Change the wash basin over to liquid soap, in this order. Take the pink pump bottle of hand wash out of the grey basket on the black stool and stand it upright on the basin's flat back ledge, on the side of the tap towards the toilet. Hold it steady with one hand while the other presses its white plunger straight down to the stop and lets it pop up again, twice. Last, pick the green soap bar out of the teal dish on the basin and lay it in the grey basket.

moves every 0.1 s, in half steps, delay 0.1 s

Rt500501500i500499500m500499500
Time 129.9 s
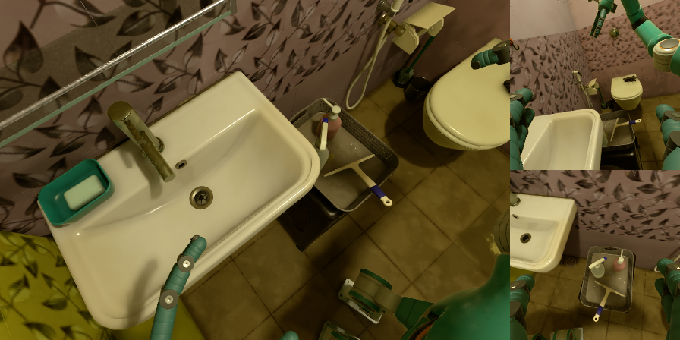C569 R579563324448578535561505579126t500425646i512574647m488574647e659572316 L493579244566513574568534435126t500575645i512426647m488426647e471637168

R493502500500504500500t500509500i500491500m500491500
R482504498499508502500t500512500i500488500m500488500
R466508498496516502500t500511499i500489499m500489499
R449512499495526504500t500508499i500490499m500490499
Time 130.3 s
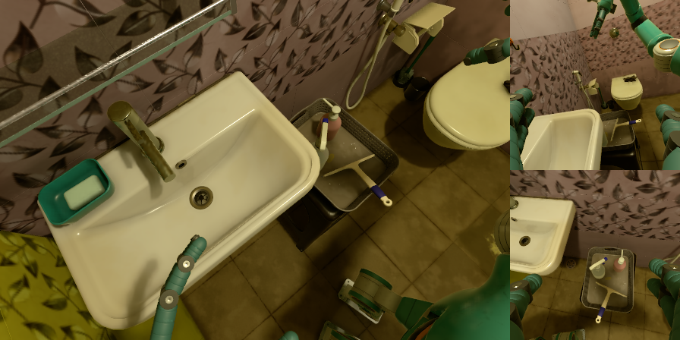C569 R575564324450578537566506575108t500437646i512562647m488562647e657570316 L494579244566513574568534435126t500575645i512426647m488426647e471637168

R437518498493534503500t500506500i500496500m500496500e470450491
R432520500492536505500e471438475
R431522501492536505500t500503502i500492501m500492501e461436476
R429528505492536505500t500499500i500497500m500497500e447444486
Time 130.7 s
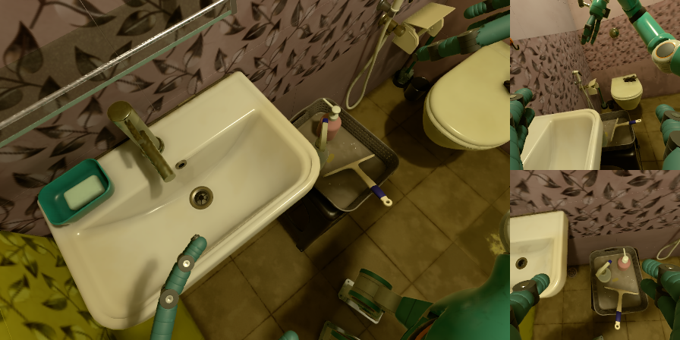C569 R559569324460579546584512553094t500443647i512554647m488554647e649557313 L494579244566513574568534435126t500575645i512426647m488426647e471637168

R425536510492534505500t500502500e436452497
R424544516491534504500t500512500i500492500m500492500e426462505
R430554525490532501500t500502500i500501500m500501500e423478518
R439570537489526498500t500498499e427500530
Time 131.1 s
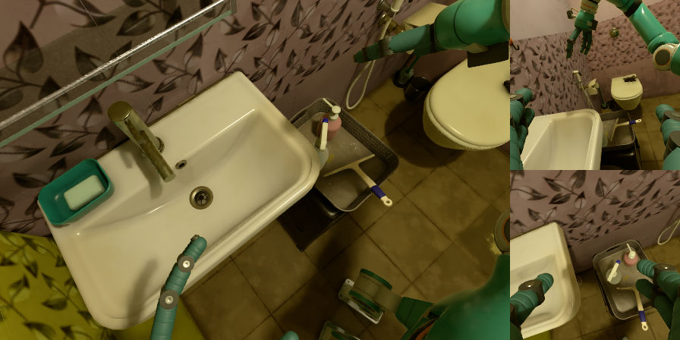C569 R545578327470582549593515532084t500449646i512550647m488550647e634548313 L494580244566513574568534435126t500575645i512426647m488426647e471637168

R457580546490516496500t500495499e447526547
R480586554492502495500e474544552
R503588559491490492500e504560554
R521586560492480490500
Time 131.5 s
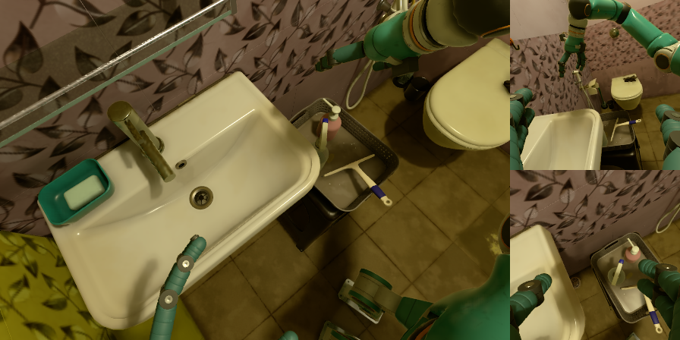C569 R540596338476586544595513527093t500444646i512554647m488554647e627556323 L493579244566513574568534435126t500575645i512426647m488426647e471637168

R532582558495474490500
R537578554496472491500
R537580549498470492500e516676564
R540584546500472493500e513682543
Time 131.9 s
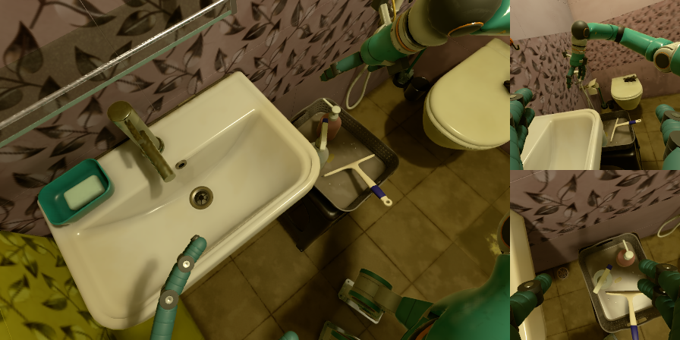C569 R547612350473589536588508546093t500444646i512554647m488554647e632587338 L494580244566513574568534435126t500575645i512426647m488426647e471637168

R543588544503476495500e521664516
R545590538506478499500e541628491
R544594532509480501500e556610474
R542594527512482503500
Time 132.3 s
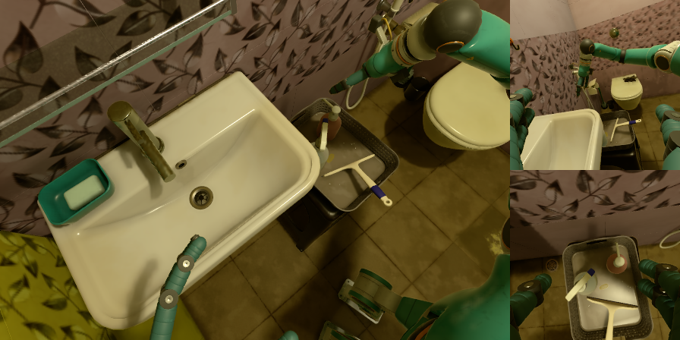C569 R556632359468588534579505561093t500444646i512554647m488554647e640617337 L494579244566513574568534435126t500575645i512426647m488426647e471637168

R538596522515482507500
R539598517515484510500
R538600512516488512500
R536600506518490513500
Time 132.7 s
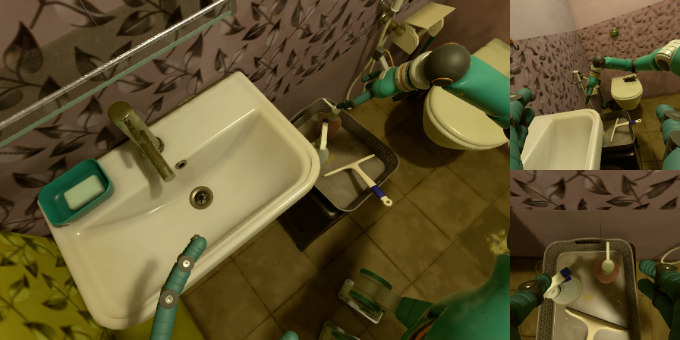C569 R564653364458582540572503570093t500444646i512554647m488554647e654638324 L494579244566513574568534435126t500575645i512426647m488426647e471637168

R534602502520490517500e560586393
R533602497521492520500e554582380
R530598493521494520500e542570380
R526588493519496519500e524564383
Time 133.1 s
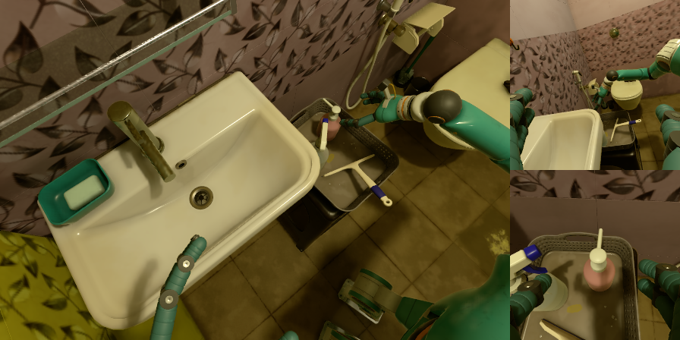C569 R572674364446569548567501574093t500444646i512554647m488554647e666655300 L494580244566513574568534435126t500575645i512426647m488426647e471637168

R519568493515498517500e510550405
R513546494511498512500
R507526497507500507500
R503510499
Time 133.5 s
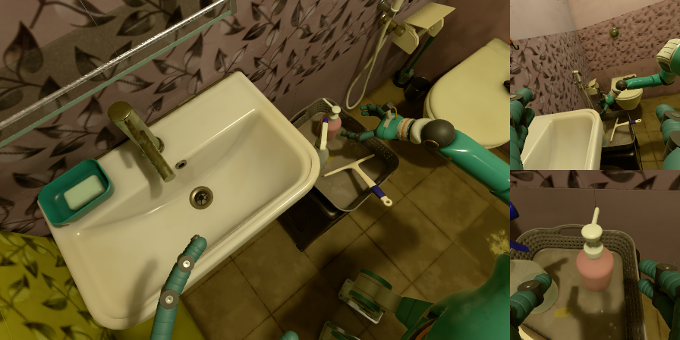C569 R575685363439559553566500575093t500444646i512554647m488554647e667662285 L494580244566513574568534435126t500575645i512426647m488426647e471637168

R500502500500500500500
hold
hold
R492510505t500501500
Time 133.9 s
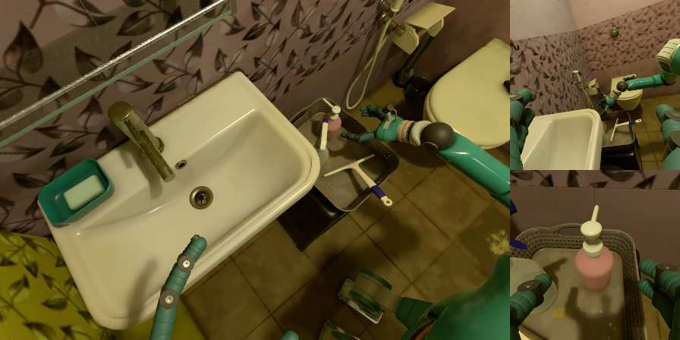C569 R575686363439559553566500575093t500444646i512554647m488554647e667662285 L494579244566513574568534435126t500575645i512426647m488426647e471637168

R484522511
R476538520
R467548526
R463552529
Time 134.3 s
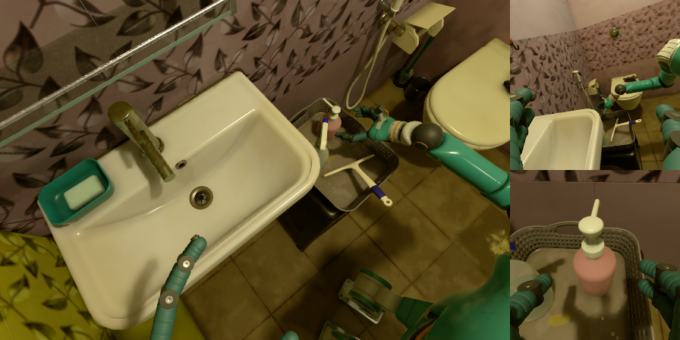C569 R570693367439559553566500575092t500445645i512554647m488554647e662666287 L494579244566513574568534435126t500575645i512426647m488426647e471637168

R466550528t500504500i500497500m500497500
R468544525i500496500m500496500
R472538522t500504500
R478528519i500496500m500496500
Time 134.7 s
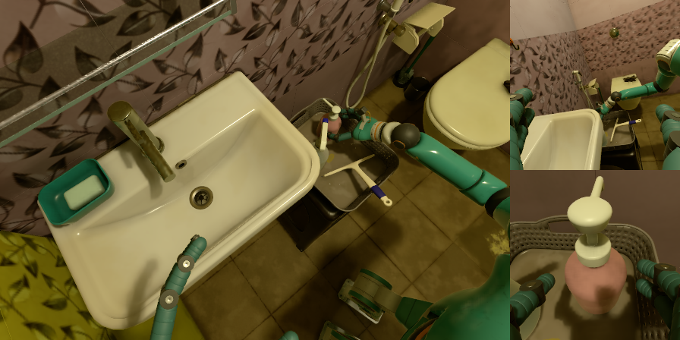C569 R563703373439559553566500575085t500449645i512551647m488551647e654670291 L493580244566513574568534435126t500575645i512426647m488426647e471637168

R485518512t500502500i500496500m500496500
R492510505t500502500i500496500m500496500
R497504501t500503500i500496500m500496500
Rt500503500i500496500m500496500
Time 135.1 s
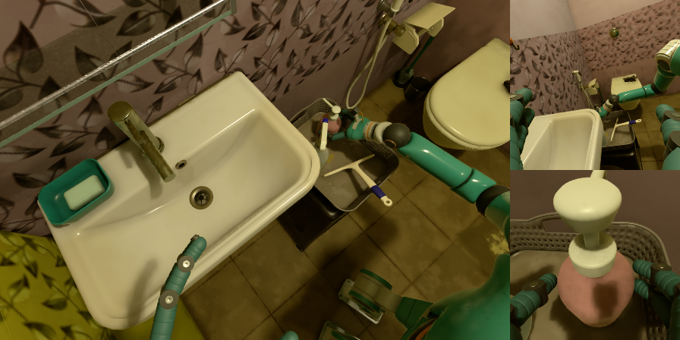C569 R561705375439559554566500575079t500451645i512547647m488547647e651671293 L493579244566513574568534435126t500575645i512426647m488426647e471637168

Rt500503500i500495500m500495500
Rt500503500i500495500m500495500
Rt500503500i500495500m500495500
Rt500503500i500495500m500501500
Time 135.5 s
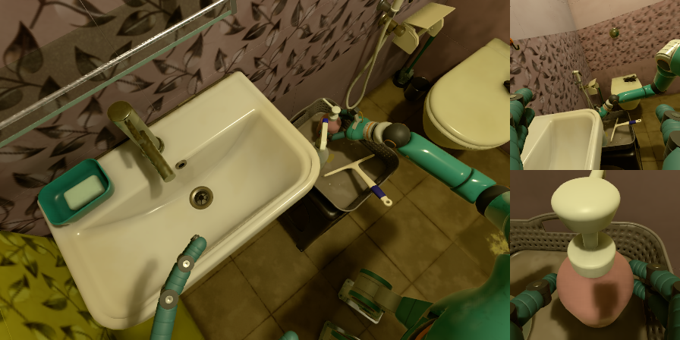C569 R561705375440559554566500575070t500455645i512541647m488542647e651671293 L493580244566513574568534435126t500575645i512426647m488426647e471637168

Rt500505500i500495500
Rt500501500i500500499m500499500
Rt500508499i500494499m500493499
Rt500515498i500488498m500487498
R500494500t500521497i500483498m500484498e505488508 L500502500
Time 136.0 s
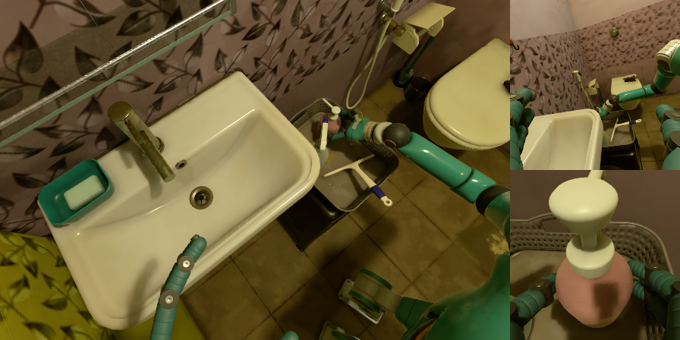C569 R561705375440559554566500575066t500457645i512540646m488541646e651671293 L493580244566513574568534435126t500575645i512426647m488426647e471637168

R500486500e510474514 Le508498495
R501476503t500522497i500482498m500483498e511464516 L500502500e511496493
R502470501e512460515 Le513494491
R500464500e510456514 Le516492489
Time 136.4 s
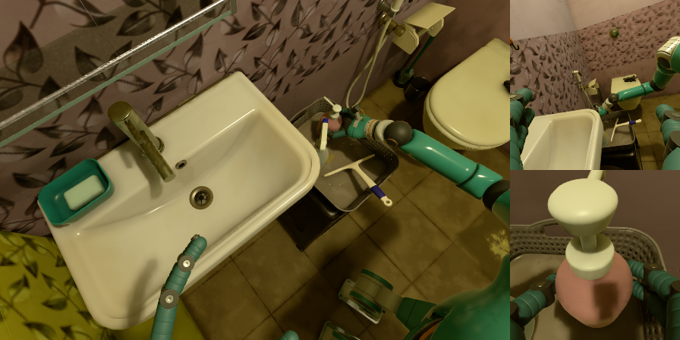C569 R561701375440559553566500575065t500458645i512539647m488541646e654664295 L493580244566513574568534435126t500575645i512426647m488426647e473636167

R500458500e509454513 Le517488487
R500460500e508452510 Le519488488
R501464498e508456510 Le518488490
R500466500e506460509 L500500500e515488491
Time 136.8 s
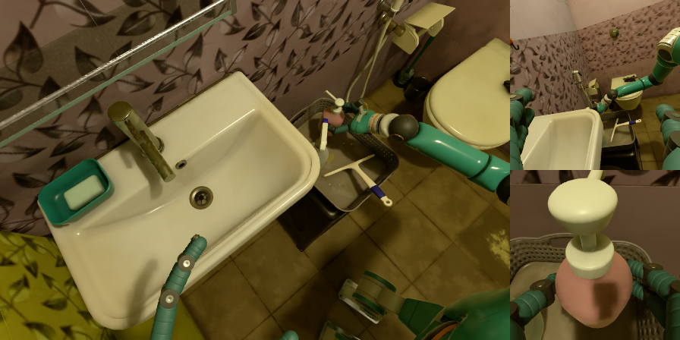C569 R561693375439559554566500575065t500457645i512539647m488541646e655654298 L493580244566513574568534435126t500575645i512426647m488426647e477633164

R501472498e506464509 Le513488491
R503478499e505470508 L501498498e510490495
R503488499e506480506 Le507494497
hold
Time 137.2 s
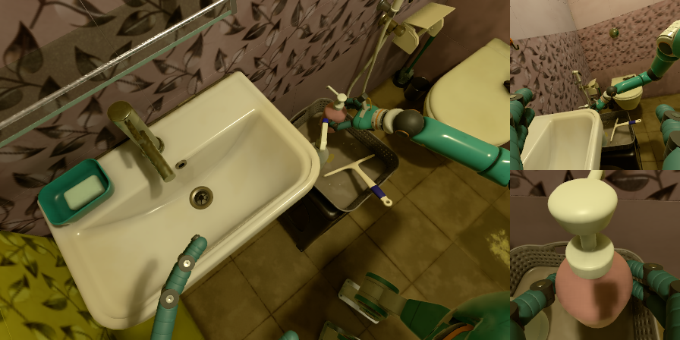C569 R561688375440559554566500575065t500457645i512539647m488541646e656648299 L494580244566513574568534435126t500575645i512426647m488426647e480632163

hold
hold
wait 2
R493488512500498500500 L497498505500498500500t500494500i500506500m500506500
R484478525498496499500 L497498512498496499500t500488500i500512500m500512500
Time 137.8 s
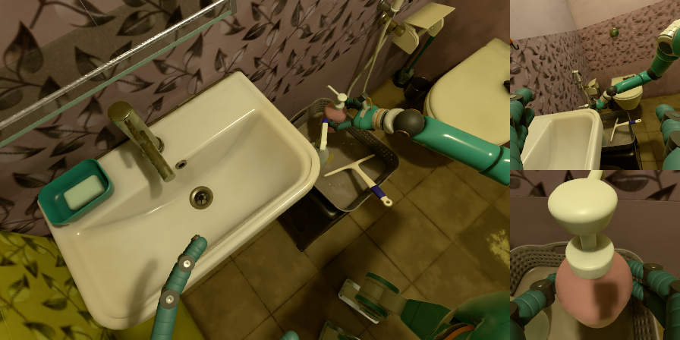C569 R561688375439559553566500575065t500457645i512539647m488541646e656647300 L494580244565513574568534435126t500575645i512426647m488426647e479631163

R471462543500492500500 L496500521498494496500t500489500i500512500m500512500
R460446553500490500500 L494500529498490496500t500490500i500511500m500511500
R453426541500488500500 L491498537498488496500t500493500i500511500m500511500
R453414515500486500500 L488498545496484495500t500494500i500511500m500511500
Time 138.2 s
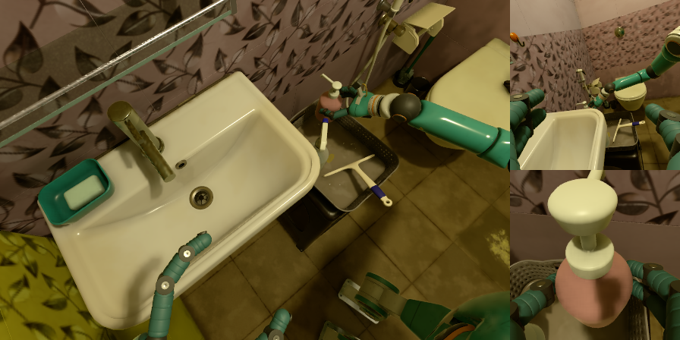C569 R554679384436559549562500579065t500457645i512539647m488541646e652639314 L492580249561513578572531438102t500561646i512441647m488441647e479631165

R456410487500486500500 L488498549494482494500t500495500i500511500m500511500
R458408469500488500500 L489498552494482494500t500494500i500511500m500511500
R460408463500488500500 L488498554496482495500t500493500i500511500m500511500
R460406463500488500500 L487498555496482495500t500491500i500511500m500511500
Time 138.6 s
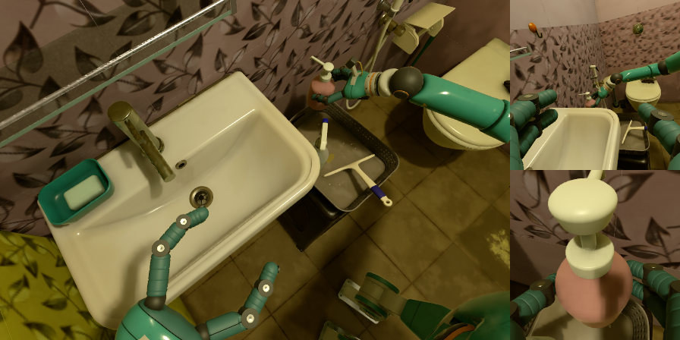C569 R544660381432559543553500585065t500457645i512539647m488541646e650630322 L489579260552514584581525446082t500554646i512455647m488455647e478629169

R460408463500488500500e482466529 L487498555494480494500t500491500i500512500m500512500
R460408463500488500500 L489498555494480494500t500491500i500510500m500510500
R460408463500488500500 L489498555494482494500t500491500i500505500m500505500
R458408462500488500500 L488498554495482492500t500491500i500503500m500503500
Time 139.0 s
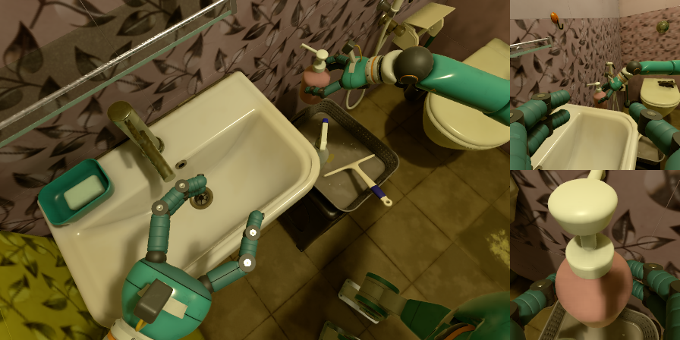C569 R535640372428560537546500589065t500457645i512539647m488541646e645621329 L486579273540515590588520457058t500543646i512468647m488468647e478625174

R456410461499486502500 L488496554497482493500t500497500
R454412460499486502500 L488498554496480495500t500493498i500508498m500508498
R448416458500486500500 L489498555494480494500t500496500i500501500m500501500
R443420455500486500500 L488498554494482494500t500495500
